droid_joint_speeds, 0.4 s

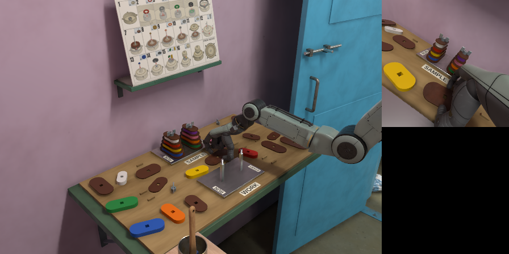R joints -19 23 78 4 -64 8, 690 255 16, -5 15 -99, 97 23 -1, 31, tips 21 21 132, 22 90 131, 8 52 83, -14 49 74. Torso joints 712. Base. Camera -264 983 777, 75 -47 -46, -54 -84 -2

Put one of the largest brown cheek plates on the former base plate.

[0.04, 0.04, 0.30, 0.43, -0.46, -0.69, 0.86, 0.000, 0.005, -0.003, 0.000, -0.005, -0.002, 0.000, 0.004, -0.004, 0.000, 0.000, -0.002, 0.000, 0.000, 0.000, 0.000]
